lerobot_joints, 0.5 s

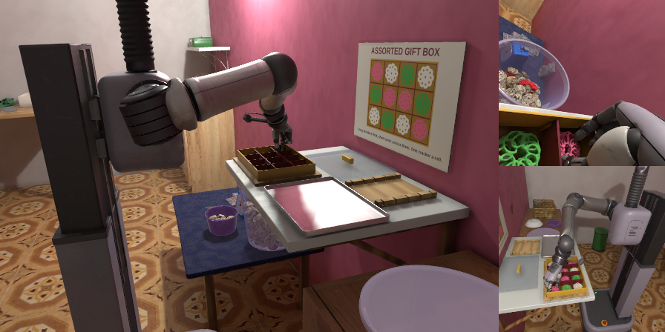R joints 105 -9 66 81 78 40 -126, 451 259 29, 0 0 -100, 66 75 0, 14, tips 13 21 105, 12 58 105, 6 36 62, -8 34 56. Torso joints 701. Base. Camera 102 -879 382, 20 93 -32, 97 -22 -4
{"j1.pos": 104.5, "j2.pos": -9.0, "j3.pos": 65.7, "j4.pos": 81.1, "j5.pos": 77.8, "j6.pos": 39.5, "j7.pos": -125.6, "grip.pos": 17, "thumb_x.pos": 12.9, "thumb_y.pos": 20.8, "thumb_z.pos": 104.6, "index_x.pos": 12.2, "index_y.pos": 57.9, "index_z.pos": 105.1, "middle_x.pos": 5.5, "middle_y.pos": 36.4, "middle_z.pos": 62.4, "ring_x.pos": -8.4, "ring_y.pos": 33.8, "ring_z.pos": 55.7, "t1.pos": 700.9, "forward.pos": 0.0, "left.pos": 0.0, "turn_left.pos": 0.0}

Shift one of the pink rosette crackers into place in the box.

{"j1.pos": 106.8, "j2.pos": -8.1, "j3.pos": 67.8, "j4.pos": 81.6, "j5.pos": 81.0, "j6.pos": 41.3, "j7.pos": -128.0, "grip.pos": 17, "thumb_x.pos": 12.7, "thumb_y.pos": 20.9, "thumb_z.pos": 104.7, "index_x.pos": 12.8, "index_y.pos": 57.8, "index_z.pos": 105.4, "middle_x.pos": 5.5, "middle_y.pos": 37.2, "middle_z.pos": 62.6, "ring_x.pos": -8.3, "ring_y.pos": 34.0, "ring_z.pos": 56.1, "t1.pos": 700.9, "forward.pos": 0.0, "left.pos": 0.0, "turn_left.pos": 0.0}
